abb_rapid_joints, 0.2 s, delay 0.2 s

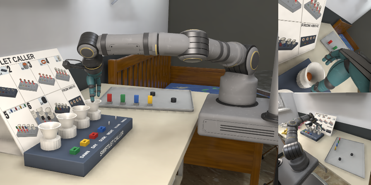R joints -64 76 -77 55 34 86 89, 539 205 121, 0 0 -100, 24 -97 0, 63, tips 9 0 105, 20 76 106, 5 75 105. Torso joints 532. Base. Camera 68 1139 395, 30 -92 -24, -95 -31 1
MoveAbsJ [-63.9,75.5,-76.6,55.3,33.5,86.2,89.0], vmax, fine, tool0;
g_MoveTo 63.0;
Set_thumb [9.5,0.2,104.7];
Set_index [20.4,76.2,105.8];
Set_middle [5.3,75.3,105.4];
Set_torso [531.9];
Set_base [0.0,0.0,0.0];

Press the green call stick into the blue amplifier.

MoveAbsJ [-65.1,70.8,-80.6,74.8,33.2,75.4,76.2], vmax, fine, tool0;
g_MoveTo 50.0;
Set_thumb [12.5,-1.8,104.7];
Set_index [19.9,62.0,105.9];
Set_middle [5.2,60.4,105.5];
Set_base [-0.1,0.0,0.0];
